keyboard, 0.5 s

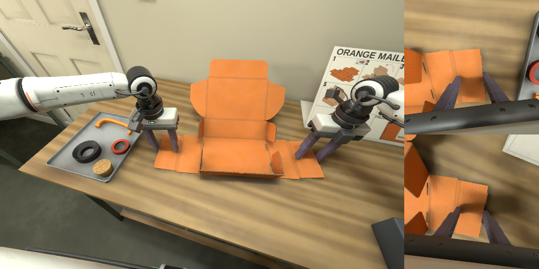R 363 472 318, -7 100 0, 99 7 -7, 59. L -126 473 350, 7 100 -1, -100 7 6, 59. Base. Head 9 49. Camera 1297, 0 75 66, 100 0 0

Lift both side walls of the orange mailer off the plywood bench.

R> a9 r24 w1 j2 x1 L> d9 r24 s1 l2 x1
